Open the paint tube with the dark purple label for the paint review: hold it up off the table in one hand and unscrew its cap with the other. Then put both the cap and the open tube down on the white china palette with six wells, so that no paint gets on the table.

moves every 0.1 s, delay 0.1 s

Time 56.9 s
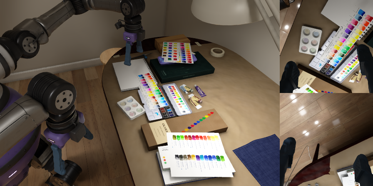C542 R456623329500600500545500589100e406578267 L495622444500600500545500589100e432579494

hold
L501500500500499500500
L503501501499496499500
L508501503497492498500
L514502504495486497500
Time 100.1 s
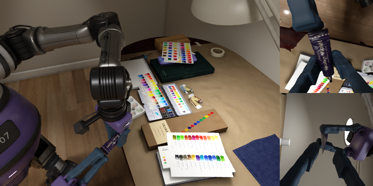C542 R475620327568473568484404477026e364661271 L484621339500600507427495568018e474575414

L503516543501491499500e500504542
L502518546500491499500
L501520547501490500500
L501520547501490500500
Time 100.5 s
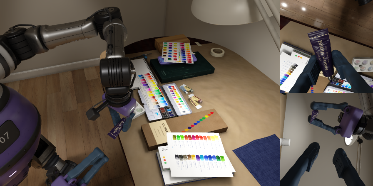C542 R475620327568473568484404477026e364661271 L486628358500600507419496558018e474578433

L500519547501490499500
L500519548501490499500
L500520547500490499500e483508543
L501520547500490499500
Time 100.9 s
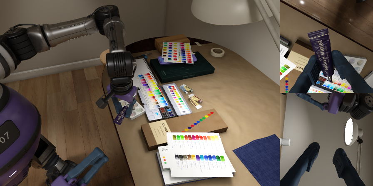C542 R475620327568473568484404477026e364661271 L486636379500600508411497545018e470583453

L501519547501490499500
L500519547501490500500
L500520547501490500500
L501521546501490499500
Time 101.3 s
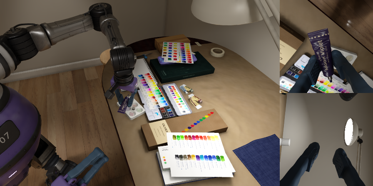C542 R475620327568473568484404477026e364661271 L487645400500600508405498530018e460587471

L501524544501491499500
L501527541500492499500
L502528535500494499500
L502526529501495500500
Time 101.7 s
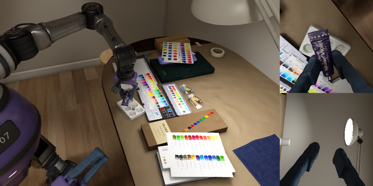C542 R475620327568473568484404477026e364661271 L487656419500600509401499517018e448592484

L501519520501497500500
L500512511500498499500
L500506505
L500501501500500500500
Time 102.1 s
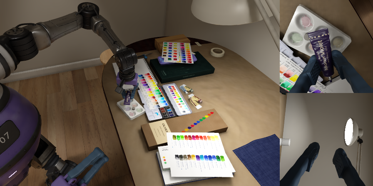C542 R475620327568473568484404477026e364661271 L488665429501600509401499511018e443593488

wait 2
L500500500
hold
L500502500
L500505500
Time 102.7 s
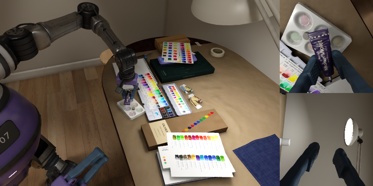C542 R475620327568473568484404477026e364661271 L488665429501600509401499511018e443593488

L501510500
L501515499
L500516499501500500500
L500514499
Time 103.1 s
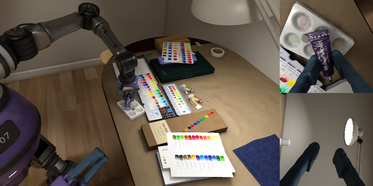C542 R475620327568473568484404477026e364661271 L488670429500600510401499511018e444594488

L500510500
L500506500
L500503500
hold
